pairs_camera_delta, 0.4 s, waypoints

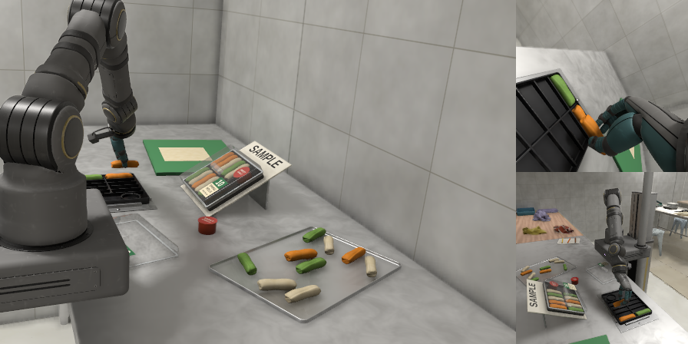R -352 -28 1427, 10 87 48, -40 -41 82, 15, tips 12 26 104, 18 54 105, 3 54 105. Base. Camera 510, 9 -95 -30

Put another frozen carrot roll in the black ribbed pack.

position x=-17 y=+35 z=+26 rotation rx=+0.4 ry=+0.6 rz=-0.4 grip=-15 thumb thumb_x=+1 thumb_y=+3 thumb_z=-1 index index_x=-1 index_y=-2 index_z=-1 middle middle_x=+0 middle_y=-1 middle_z=-1 | base forward=+0 left=+0 turn_left=+0.0
